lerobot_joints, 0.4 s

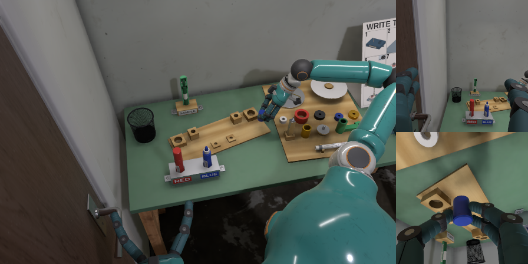R joints 127 118 -97 124 110 -61 -94, 445 -349 91, 37 30 -88, -57 82 4, 20, tips 0 -20 145, 12 18 147, -12 17 146. L joints -15 75 99 134 -55 41 -86, 317 295 428, 77 -63 11, -63 -78 -3, 126, tips 0 75 145, 12 -74 147, -12 -74 147. Torso joints 402. Base. Camera 11 456 1068, 45 -46 -77, -76 -65 -6
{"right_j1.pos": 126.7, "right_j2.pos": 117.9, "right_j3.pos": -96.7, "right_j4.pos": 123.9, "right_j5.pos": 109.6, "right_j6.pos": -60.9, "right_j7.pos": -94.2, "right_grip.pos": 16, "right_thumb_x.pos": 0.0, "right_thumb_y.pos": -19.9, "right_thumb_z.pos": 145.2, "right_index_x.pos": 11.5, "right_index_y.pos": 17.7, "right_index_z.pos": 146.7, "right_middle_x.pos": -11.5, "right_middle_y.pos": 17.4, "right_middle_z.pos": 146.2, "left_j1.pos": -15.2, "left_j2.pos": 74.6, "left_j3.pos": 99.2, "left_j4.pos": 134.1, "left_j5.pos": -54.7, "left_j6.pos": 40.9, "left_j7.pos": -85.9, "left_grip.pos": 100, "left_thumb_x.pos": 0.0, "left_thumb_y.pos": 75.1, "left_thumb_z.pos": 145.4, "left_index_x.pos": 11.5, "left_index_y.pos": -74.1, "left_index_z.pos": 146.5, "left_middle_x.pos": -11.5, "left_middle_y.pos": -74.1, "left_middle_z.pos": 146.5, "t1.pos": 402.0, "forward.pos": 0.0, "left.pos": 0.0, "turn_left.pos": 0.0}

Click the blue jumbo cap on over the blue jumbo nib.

{"right_j1.pos": 128.7, "right_j2.pos": 107.5, "right_j3.pos": -89.8, "right_j4.pos": 126.7, "right_j5.pos": 107.7, "right_j6.pos": -64.0, "right_j7.pos": -77.5, "right_grip.pos": 4, "right_thumb_x.pos": 0.0, "right_thumb_y.pos": -12.2, "right_thumb_z.pos": 142.8, "right_index_x.pos": 11.5, "right_index_y.pos": 11.3, "right_index_z.pos": 145.0, "right_middle_x.pos": -11.5, "right_middle_y.pos": 12.1, "right_middle_z.pos": 144.8, "left_j1.pos": -15.2, "left_j2.pos": 74.6, "left_j3.pos": 99.3, "left_j4.pos": 134.1, "left_j5.pos": -54.7, "left_j6.pos": 40.9, "left_j7.pos": -85.8, "left_grip.pos": 100, "left_thumb_x.pos": 0.0, "left_thumb_y.pos": 75.2, "left_thumb_z.pos": 145.4, "left_index_x.pos": 11.5, "left_index_y.pos": -74.1, "left_index_z.pos": 146.5, "left_middle_x.pos": -11.5, "left_middle_y.pos": -74.1, "left_middle_z.pos": 146.5, "t1.pos": 402.0, "forward.pos": 0.0, "left.pos": 0.0, "turn_left.pos": 0.0}
